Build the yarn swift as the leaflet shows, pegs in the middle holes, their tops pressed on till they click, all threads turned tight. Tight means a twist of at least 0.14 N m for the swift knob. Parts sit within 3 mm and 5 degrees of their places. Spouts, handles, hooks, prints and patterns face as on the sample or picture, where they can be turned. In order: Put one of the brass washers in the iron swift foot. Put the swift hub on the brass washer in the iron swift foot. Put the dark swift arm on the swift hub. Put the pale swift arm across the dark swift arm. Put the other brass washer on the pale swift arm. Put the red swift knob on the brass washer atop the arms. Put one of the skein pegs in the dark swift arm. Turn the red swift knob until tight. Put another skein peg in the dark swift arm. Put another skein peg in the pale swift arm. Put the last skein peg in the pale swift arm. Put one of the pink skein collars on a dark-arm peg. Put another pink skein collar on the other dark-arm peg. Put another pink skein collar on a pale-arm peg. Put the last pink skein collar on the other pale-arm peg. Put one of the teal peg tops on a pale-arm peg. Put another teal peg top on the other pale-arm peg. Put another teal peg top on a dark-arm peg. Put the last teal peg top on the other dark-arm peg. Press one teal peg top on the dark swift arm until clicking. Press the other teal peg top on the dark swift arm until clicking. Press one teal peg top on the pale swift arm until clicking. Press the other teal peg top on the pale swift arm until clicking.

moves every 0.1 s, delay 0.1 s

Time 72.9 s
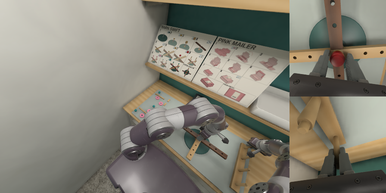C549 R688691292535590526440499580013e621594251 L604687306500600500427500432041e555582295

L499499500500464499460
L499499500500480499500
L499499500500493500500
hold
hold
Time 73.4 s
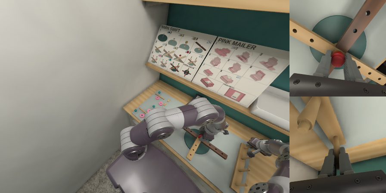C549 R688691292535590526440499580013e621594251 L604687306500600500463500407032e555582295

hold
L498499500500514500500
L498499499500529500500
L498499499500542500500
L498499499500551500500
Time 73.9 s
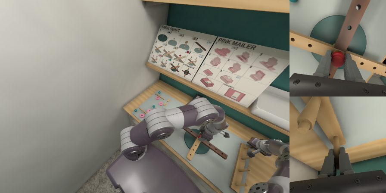C549 R688691292535590526440499580013e621594251 L604687306500600500439500421032e555582295

L498499499500555500500
L498499500500556500500
L498499500500556500500
L498499500501555500500
L498499500501555500500
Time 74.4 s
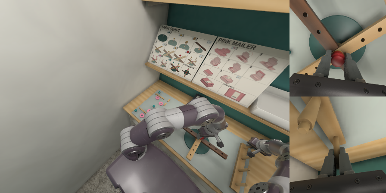C549 R688691292535590526440499580013e621594251 L604687306500600500400500509032e554582295

L498499500500556500500
L498499500500556500500
L498499500500556500500
L498499500500556500500
L498499500501556500500
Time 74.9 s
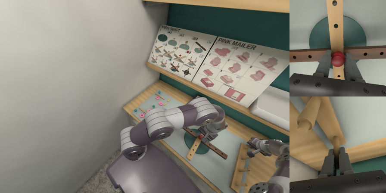C549 R688691292535590526440499580013e621594251 L604687306500600500455500589032e554582295

L498499500501556500500
L499499500501556500500
L499499500501556500500
L499499500501556500500
L499499500501556500500
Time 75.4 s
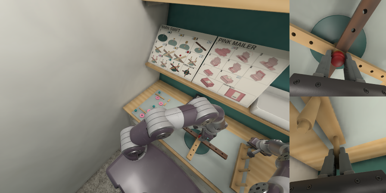C549 R688691291535590526440499580013e621594250 L604687306500600499561500579032e554582295

L499499500501556500500
L499499500501556500500
L499499500501556500500
L499499500501556500500
L499499500500556500500
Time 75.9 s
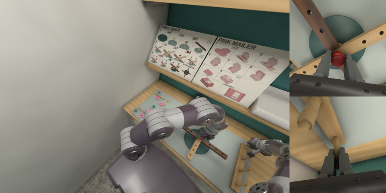C549 R688691292535590526440499580013e621594250 L604687306500600500600500499032e555582295

L499499500500556500500
L499499499500554500500
L499499499500546500500
L499499499500536500510
L499499500500521500508
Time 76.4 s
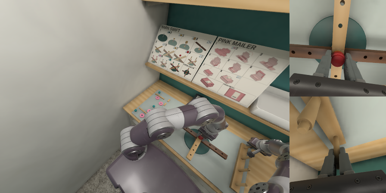C549 R688691292535590526440499580013e621594250 L604687306500600500559500420032e555582295

hold
hold
hold
hold
L498499500500486500500
L498499500500471499500
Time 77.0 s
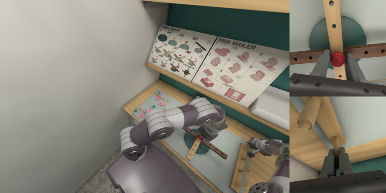C549 R688691292535590526440499580013e621594251 L604687306500600500555500417040e555583295

L498499500500458499500
L498499500500449500500
L498499500500445500500
L498499500500444500500
L498499500500444500500
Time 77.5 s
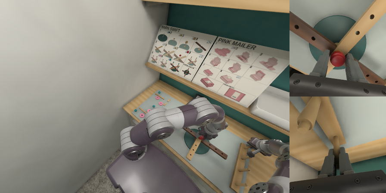C549 R688691292535590526440499580013e621594251 L604687306500600500598500481040e555582295

L498499500500443500500
L498499500500443499500
L498499500500444499500
L498499499499444500500
L498499499499444500500
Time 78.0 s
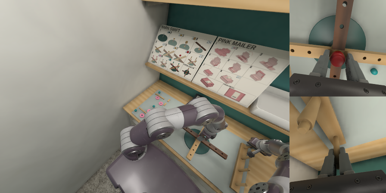C549 R688691292535590526440499580013e621594251 L604687306500600500566500575040e554582295

L499499499500443500500
L499499499500443500500
L498500499500444499500
L498499500500444499500
L499499500499444500500
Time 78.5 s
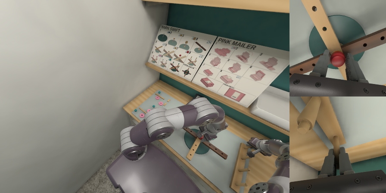C549 R688691292535590526440499580013e621594251 L604687306500600500460500592040e554582295

L499499500499443500500
L499499499500443500500
L499499499500444499500
L499499500500444499500
L499499500500444500500
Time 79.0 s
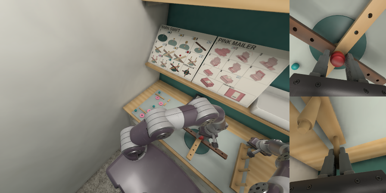C549 R688691292535590526440499580013e621594251 L604687306500600500403500523040e555582295

L499499500500444500500
L500499500500443499500
L500499500500443499500
L499499500500445499500
L499499500500453500500
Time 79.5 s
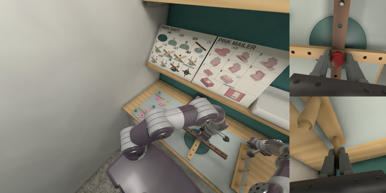C549 R688691292535590526440499580013e621594251 L604687306500600500431500428040e555582295

L499499500500464500460
L499499500500479499500
hold
L498499500500499500500
hold
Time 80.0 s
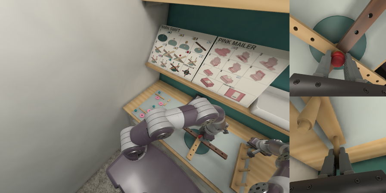C549 R688691292535590526440499580013e621594251 L604687306500600500468500405032e555582294

hold
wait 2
L498499500500514500500
L498499500500529500500
L498499500500543500500
L498499500500551500500
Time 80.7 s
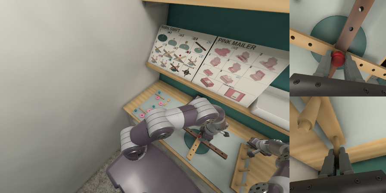C549 R688691292535590526440499580013e621594251 L604687306500600500436500423032e555582295

L498499500500555500500
L498499500500556500500
L498499500501556500500
L498499500501557500500
L498499501500557500500
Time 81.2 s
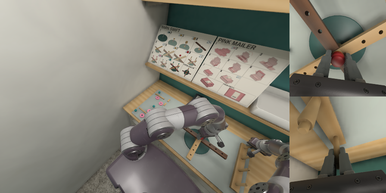C549 R688691292535590526440499580013e621594251 L604687306500600500400500504032e555582295

L498499501500556500500
L498499501501556500500
L499499501501556500500
L499499501501556500500
L499499501501557500500
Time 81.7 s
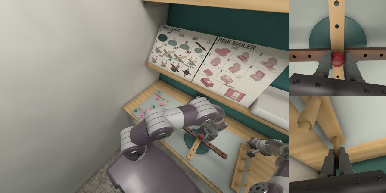C549 R689691292535590526440499580013e621595251 L604687306500600500452500588032e555582295

L499499501501557500500
L499499501501556500500
L499499500501556500500
L500499500501557500500
L500499500501557500500
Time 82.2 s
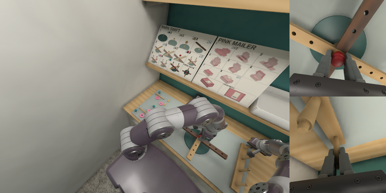C549 R689691292535590526440499580013e621594250 L604687306500600499551501586032e555582295

L500499500501557499500
L500499500500556499500
L500499499500556499500
L499499499501557499500
L499499499500557499500
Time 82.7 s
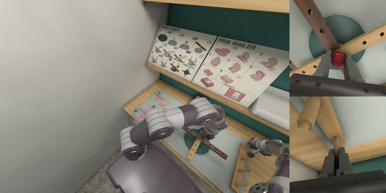C549 R688691291535590526441499580013e621594250 L604688306500600500600500501032e555583295

L499499499500557500500
L499499499500555500500
L499499499500547500500
L499499499500537500510
L498499499500521500508
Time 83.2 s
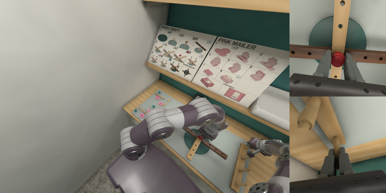C549 R688691292535590526440499580013e621594251 L604688306500600500555500416034e555583295

hold
L499499500500501500500
hold
hold
hold
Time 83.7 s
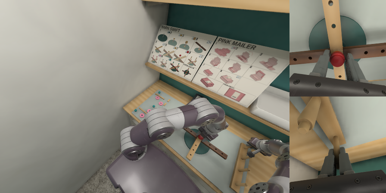C549 R688691292535590526440499580013e621594251 L605688306500600500549500413040e555583295

L498499500500486499500
L498499500500471499500
L498499500500457500500
L498499500500449500500
L498499500500445500500
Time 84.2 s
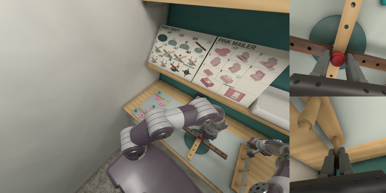C549 R688691292535590526440499580013e621594251 L604688306500600500588500453040e555583295

L498499500500444500500
L498499500500444499500
L498499500500444499500
L498499500499443500500
L498500500499443500500
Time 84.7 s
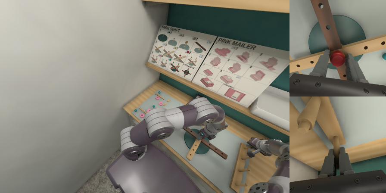C549 R688691292535590526440499580013e621594251 L604688306500600500586500551040e555582295

L498500500500444500500
L498499499500444500500
L498498499500444500500
L498499499500443499500
L499499500500444499500
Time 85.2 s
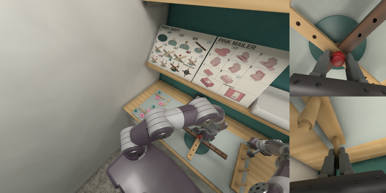C549 R688691292535590526440499580013e621594251 L604688306500600500510500599040e555582295

L499499500499444500500
L499499499499444500500
L499499499500443499500
L499499499500443499500
L499499500500444500500
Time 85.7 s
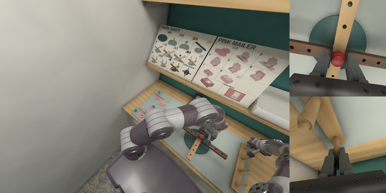C549 R688691292535590526440499580013e621594251 L604688306500600500420500560040e555582295

L499499500499444500500
L499499500500444499500
L499499500500444499500
L499499500500444500500
L499499500500443500500
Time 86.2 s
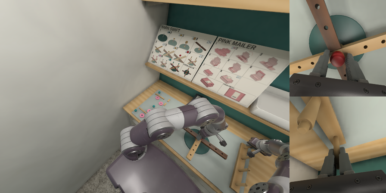C549 R688691292535590526440499580013e621594251 L604688306500600500412500453040e555583295

L500499500500445499500
L499499500500453499500
L499499501500464500460
L499499500500479500500
L499499500
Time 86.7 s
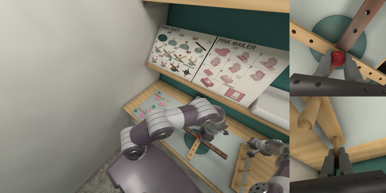C549 R688691292535590526440499580013e621594251 L604688306499600500465500406033e555583295

hold
hold
hold
L493499501
L488499503
R498498500 L481499505
